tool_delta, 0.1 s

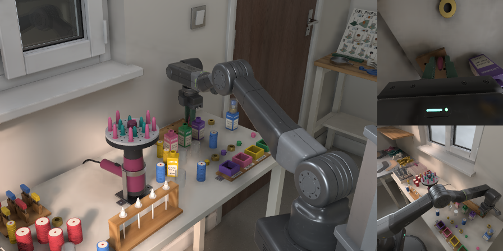R 23 799 1594, 0 100 0, 56 0 -83, 21. Base. Camera 831, 1 46 89, 100 -2 0

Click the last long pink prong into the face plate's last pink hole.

R500500500500500500479 B500500500
